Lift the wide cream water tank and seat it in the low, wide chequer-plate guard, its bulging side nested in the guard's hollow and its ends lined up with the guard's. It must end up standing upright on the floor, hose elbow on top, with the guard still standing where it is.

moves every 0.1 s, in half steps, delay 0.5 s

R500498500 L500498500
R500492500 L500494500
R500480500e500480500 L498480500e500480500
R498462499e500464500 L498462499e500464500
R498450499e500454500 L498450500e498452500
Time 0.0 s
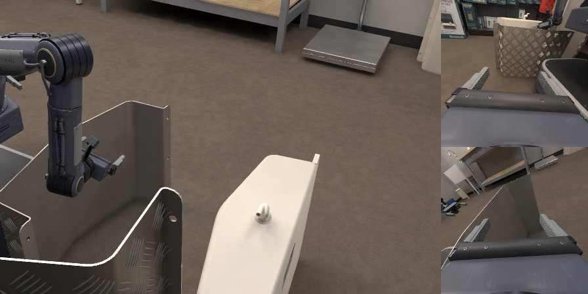C533 R427696533518524595592531475110e425604481 L342704646577518439438500421110e261630654

R498448500e498450500 L500448500e498450500
R498452500e498454500 L500452500e500454500
R500464500e502466500 L500464498e502464500
R500480498e503482497 L500480498e502480500
hold
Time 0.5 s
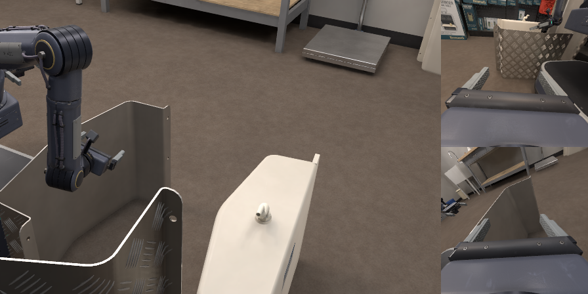C533 R427690533518524595592531475110e425600481 L342699646577518439438499421110e261625654

hold
hold
hold
R507496494498504500500
R518494487498508500500
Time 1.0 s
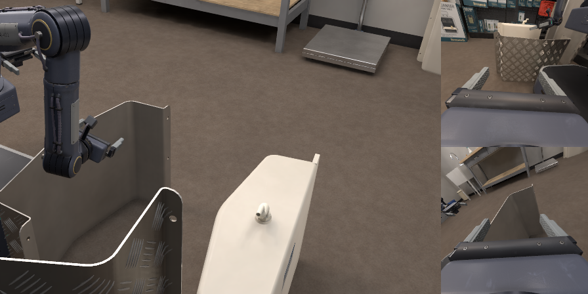C533 R427681533517524595592531475110e425590481 L342690646577518439438499421110e261615654

R535492477495514503500
R551488465491522506500
R563484456489528507500
R570482450489532507500
R575480446487532507500
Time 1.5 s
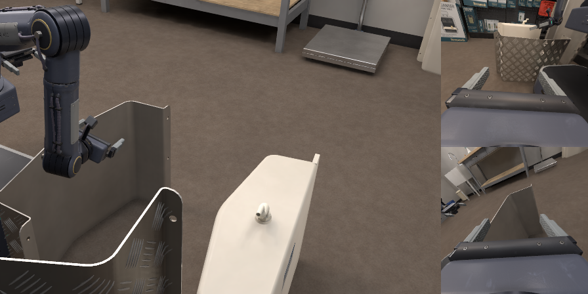C533 R428681532519525595591531473110e425589481 L342690646577518439438499421110e261615654

R575480446487532507500
R575478446487534507500
R573478445487534507500
R573478445487534507500
R572478443487534507500
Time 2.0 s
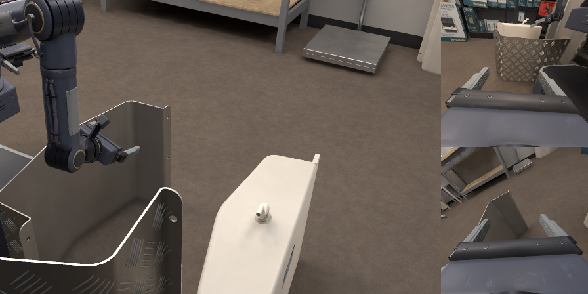C533 R446678520540536584579533449110e422579482 L342690646577518439438499421110e261615654

R571478445487532507500
R571478445487532505500
R572478443487534505500
R569480444487534507500
R571478444487534507500
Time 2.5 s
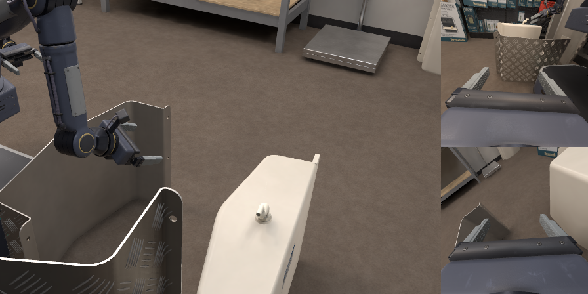C533 R466672506560548564558530424110e419569487 L342690646577518439438499421110e261615654

R571480444487534507500
R568480442487532507500
R568482442487532507500
R568482442487534507500
R571486444485534508500
